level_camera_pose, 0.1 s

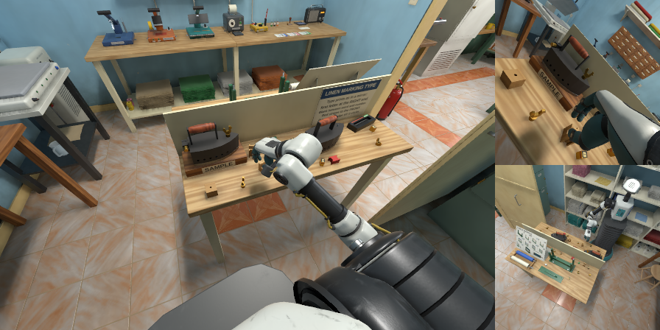R 56 500 451, -7 97 22, -62 -21 75, 20, tips 15 29 124, 23 64 126, 6 64 126, -10 40 66, -22 39 59. Base. Head -29 47. Camera 613, 1 75 66, 100 -1 0
R514625363493597522438479575020t500500500i500500500m500500500r500500500l500500500 B500500500 E500500

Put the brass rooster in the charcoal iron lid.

R510626361495598517426485566020r500501500
